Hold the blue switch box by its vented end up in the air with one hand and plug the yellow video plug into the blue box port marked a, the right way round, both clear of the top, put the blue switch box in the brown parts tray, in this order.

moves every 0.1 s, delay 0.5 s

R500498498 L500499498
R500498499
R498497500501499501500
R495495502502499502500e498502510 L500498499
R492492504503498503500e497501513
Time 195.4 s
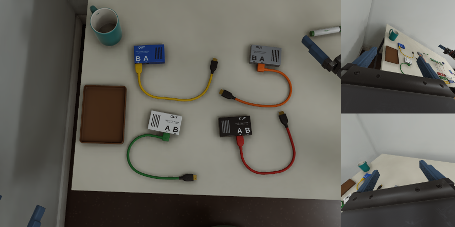C579 R586689340447523581584501555110e718688222 L418690242529525592592466480110e385751092

R487489505504496504500e496502517
R483488506505495504500e495503521
R480486507506494505500e493501524
R477485507506492506500e491503527
R473484506506490507500e491505529
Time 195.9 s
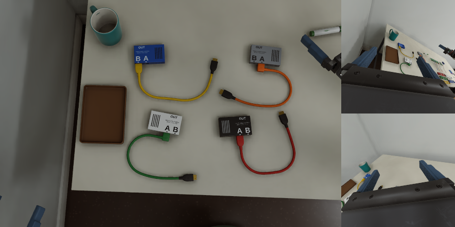C579 R585688341445520581583502556110e717689225 L418690242529525592592466480110e385751092

R469484505507489507500e490505532
R465487503507488506500e488506535
R461489500506485505500e483506539
R458492497505483504500e483506539
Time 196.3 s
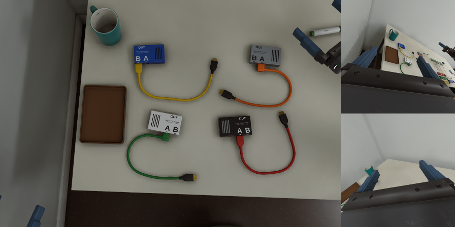C579 R578684344439512578579502561110e716689231 L418690242529525592592466481110e385751092

R457496494504482503500e480504540
R456501492504481501500e479506540
R455506490503481499500
R455512488501480496500e474506542
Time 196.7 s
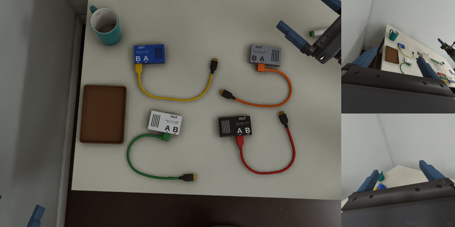C579 R565678347426499568568503574110e712690243 L418690242529525592592466481110e385750092

R457518487500480493500e474505540
R458524486500481490500e471504540
R459529486499483488500e469505540
R463534489499485486500e468505538
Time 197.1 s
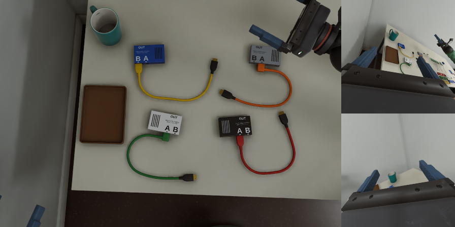C579 R543678345410492542542500591110e702693263 L418690242529525592592466481110e385751092

R466538491499486484500e466503537
R470540494499488482500e467504535
R474540497499491481500e467504532
R478539500499494481500e466503530
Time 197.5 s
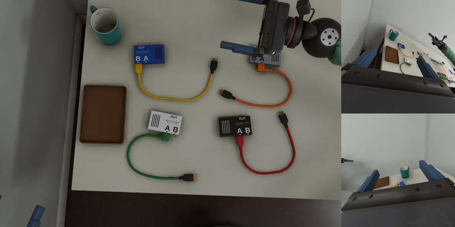C579 R526686341402501517517497598110e693694275 L418690242529525592592466481110e385751091

R481538502499496481500e467504528
R483538505500498480500
R486535507501499481500
R489530508502501483500
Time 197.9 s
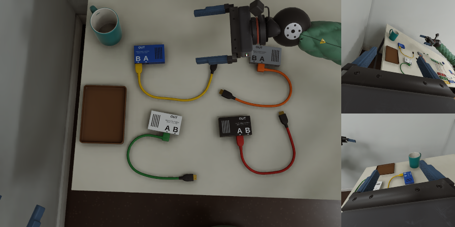C579 R510705337404528495494498600110e677697293 L418691242529525592592466481110e385750091

R491525509502502485500
R493522509502503487500
R494519509502503488500
R496514508502503490500
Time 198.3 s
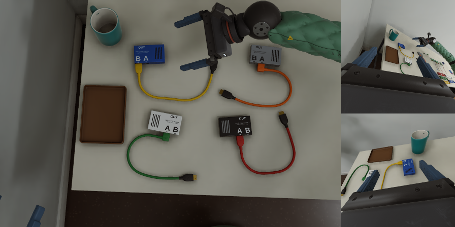C579 R502723339416553489489502599110e665698303 L418690242529525592592466481110e384750091

R497510505502502493500e483500511
R498506504502502495500e487499508
R499502502501501497500e489500506
R500501500501501498500e493501504
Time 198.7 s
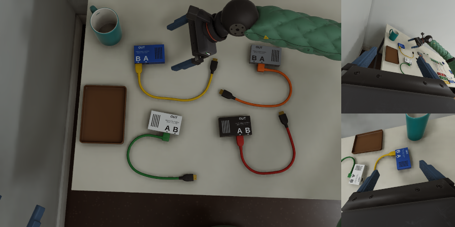C579 R498733343428569492491502600110e658699307 L418690242529525592592466481110e384750091

Re494501503
R500498499500500500500
hold
R500498499500500500468
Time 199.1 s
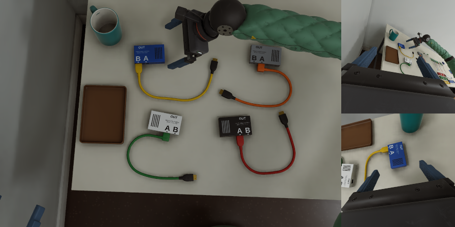C579 R496739347436577496495500600110e652699311 L418690242529525592592466481110e385750091

hold
hold
hold
hold
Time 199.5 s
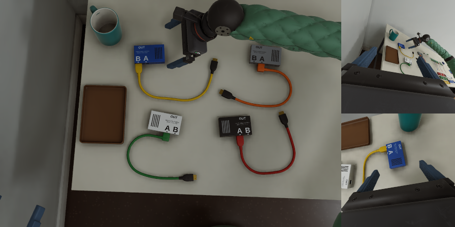C579 R496739347437578497495500600110e652699311 L418690242529525592592466481110e385750091

hold
hold
hold
R500496498
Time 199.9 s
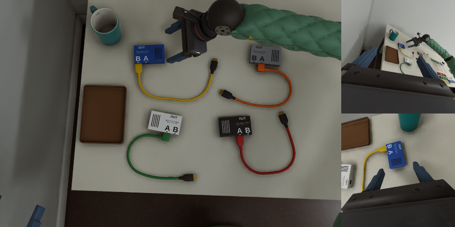C579 R496739347437578497495500600078e652699311 L418690242529525592592466480110e385750091

R501496497
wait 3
R497502499 L506501504500500500460
R494506498 L512504510500500500460
R490513497 L522508519499500501460
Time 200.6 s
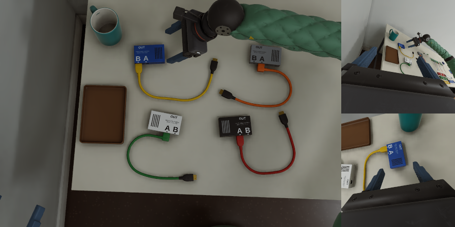C579 R496739346437578497495500600078e652699311 L418690242529525592592466480110e385750091

R487518496 L530511527499500502460
R486519496 L536513532499500502460
R488514497 L537513533498499501466
R492508497 L537513533498499501500
R496504497 L537513533499500501500
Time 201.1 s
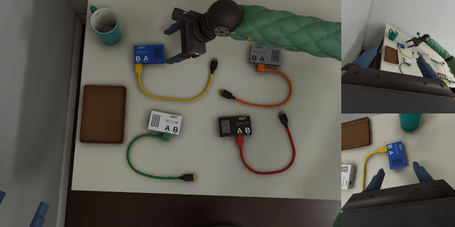C579 R495741346437578497495500600078e651700311 L420692245529525592592466481109e385751094

R498500498 L537513533498500502500
R499498499500500500460 L534512533497499503500
R500498499500500500460 L530511536495499504500e510493548
R501499499501500500460 L524510537491499507500
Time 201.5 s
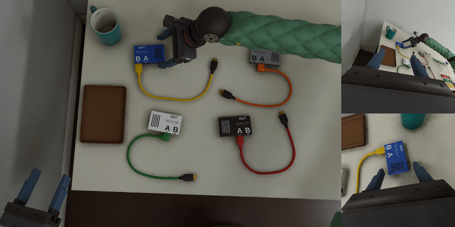C579 R490749346437578497495500600078e646701314 L435698259528528592593468482067e386754111

R501498499501500500460 L518507537488498510500
R500497498500500500460 L515505538486498511500
R500498498500500500490 L513504539485498512500
R500498499500500500490 L511503537485497512500
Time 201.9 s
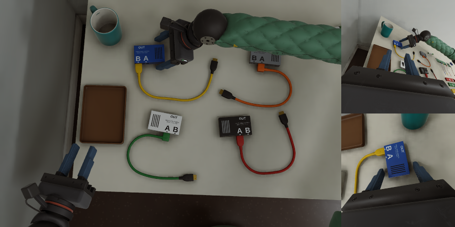C579 R488750345437578497495500600078e645702314 L452705276526533591594470484036e392755135

R500497499500500500490 L511503536486497512500
L510503533487498511500
L508501525490498508500
L505499515494499505500
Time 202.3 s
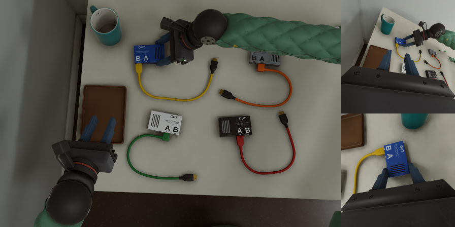C579 R488750345437578497495500600055e645702314 L459708291519550585597480489036e394745151

L501499506
L500498500499500501500
R500498498
hold
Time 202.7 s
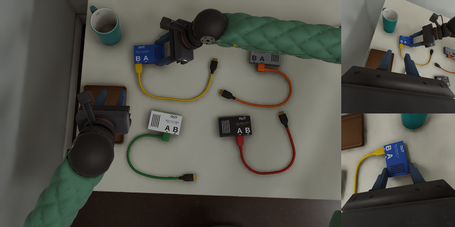C579 R488750346437578497495500600055e645702315 L464711309505570571600497496036e401724175

hold
hold
L500498498
L500497497
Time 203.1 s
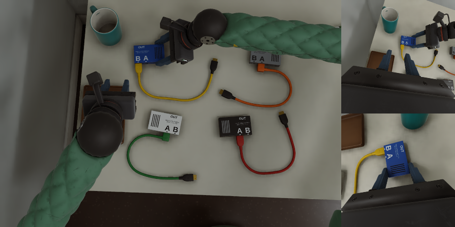C579 R488750345437578497495500600055e645702314 L465711312502573568600500496036e402722177

L500497497
R501498499
hold
hold
R500493499
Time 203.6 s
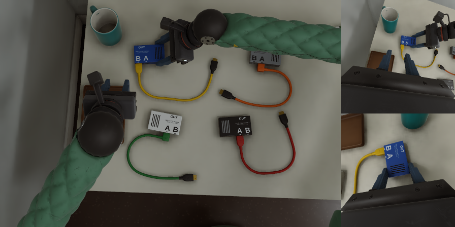C579 R488750345437578497495500600055e645702315 L465711312502573568600500496036e402722177

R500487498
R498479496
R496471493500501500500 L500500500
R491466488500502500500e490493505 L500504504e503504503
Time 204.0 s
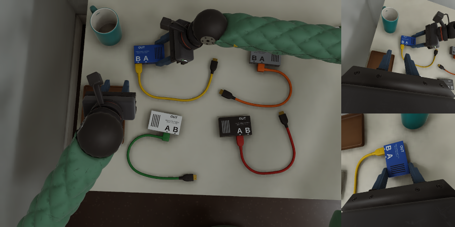C579 R488750345437578497495500600055e645702314 L465711311502573568600500496036e402722177

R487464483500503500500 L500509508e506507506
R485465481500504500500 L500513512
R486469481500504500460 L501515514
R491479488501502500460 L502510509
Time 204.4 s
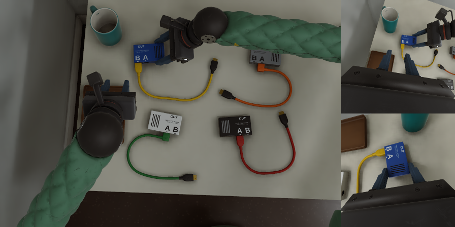C579 R488744345437578497496500600056e645701315 L465711312502573568600500496036e402722177

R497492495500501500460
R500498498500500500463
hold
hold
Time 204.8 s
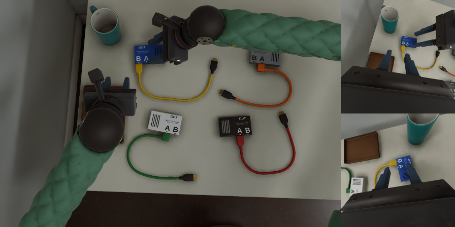C579 R483732339437578500500500600045e641698316 L465715315502573568600500496036e403723179

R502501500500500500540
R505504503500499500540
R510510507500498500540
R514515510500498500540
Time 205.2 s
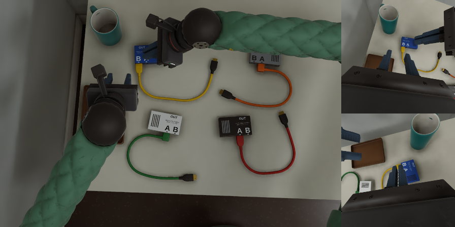C579 R481727336437578501502500600000e639697317 L465718318502573568600500496036e404725180

R516517512500497500537
R515518512500497500500
R513519511500498500500
R509520508501498500500
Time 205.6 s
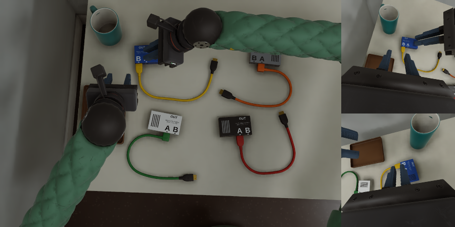C579 R482728337437578501501500600023e640697317 L465718318502573568600500496036e404725180

R503520504
R499519501
R497516500500500500500
R496512499
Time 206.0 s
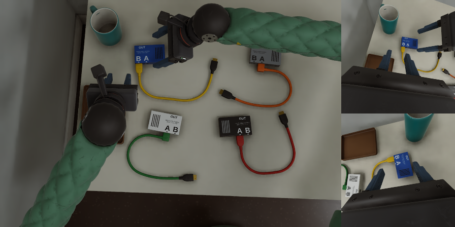C579 R489737343437578498497500600078e646699314 L465718318502573568600500496036e404725180

R497507498
R498504498
hold
hold
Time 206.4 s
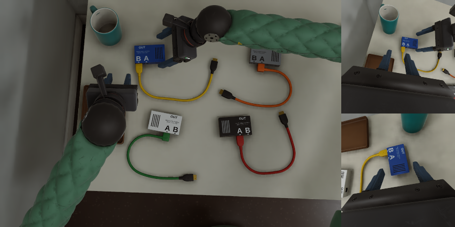C579 R490747345437578497496500600078e646701314 L465718318502573568600500496036e404725180

R500498498500500500460
R500498498500500500460
R500498499500500500460
R501498499500500500460
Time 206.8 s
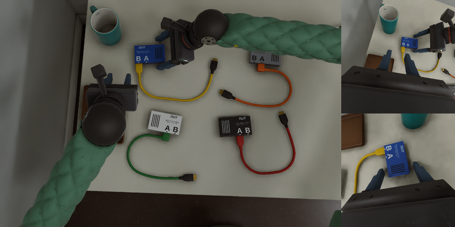C579 R489750345437578497495500600078e645702314 L465718318502573568600500496036e404725180

R501498499500500500490
R500498499500500500490
R500498499500500500490
hold
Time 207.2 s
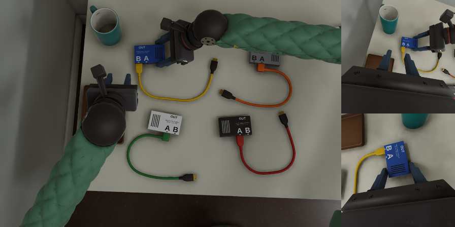C579 R488750345437578497495500600055e645702314 L465718318502573568600500496036e404725180

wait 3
R500494498
R500488498
R498479497 L500499499
R496471494500501500500 L500499500
R491466488500503500500 L500501501
R487463483500504501500e487493506 L500501502
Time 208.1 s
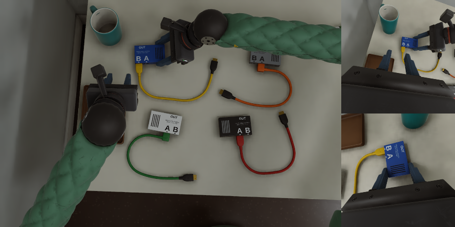C579 R489750345437578497495500600055e645702314 L465718318502573568600500496036e404725180

R485465481500504501500e486493507 L500501502
R485467481500503500500e484495508
R489475484500502500500e485497506
R493482490500502500500 L500498499
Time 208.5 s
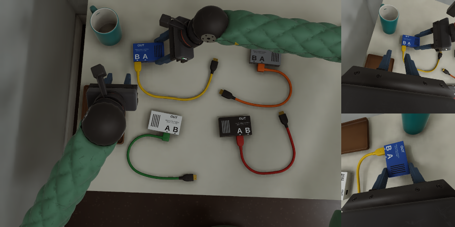C579 R488743344438578497496500600055e645701315 L465718318502573568600500496036e404725180

R497491494
R499496497
L500498499
hold
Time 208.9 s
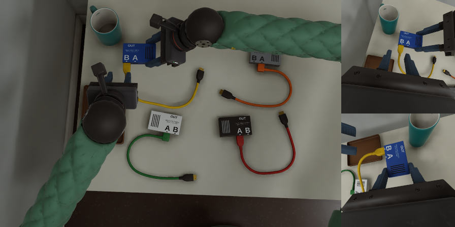C579 R481728336437578501502500600055e639697317 L465719319502573568600500496036e405725180

hold
hold
hold
hold
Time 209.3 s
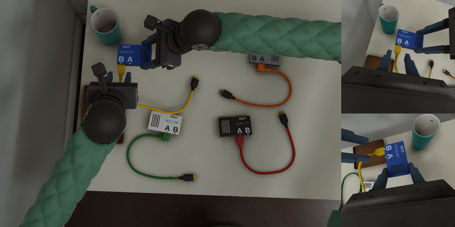C579 R480725335437578502503500600055e638697317 L465719320502573568600500496036e405725180

hold
hold
L501498499
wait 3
L500503502
L500508507
L501511510
L501512510
L501509507
L501505504
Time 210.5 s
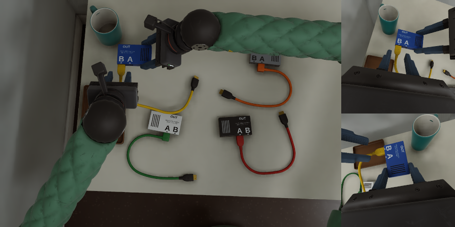C579 R480725335437578502503500600055e638697317 L465719320502573568600500496036e405725181

L500500501
hold
L500498499500500500464
hold
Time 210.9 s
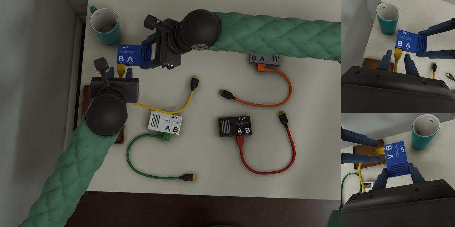C579 R480725335437578502503500600055e638697317 L465725324502573568600500496036e407727182

hold
hold
hold
hold
L500498496500499500500
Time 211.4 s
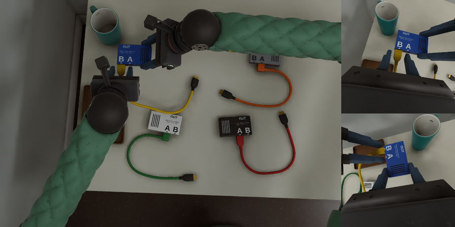C579 R480725335437578502503500600055e638697317 L465726325502573568600500496036e408727183

L501498494499498500500
L501498492499497500500
L501498491499497500500
L501498491499498500500
L501498491498498500500
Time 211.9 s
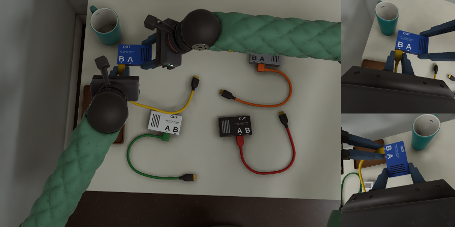C579 R480725335437578502503500600055e639697317 L465726325502573568600500496019e408727183

L501498491
L501498490498499500500
L501498490
L501498491
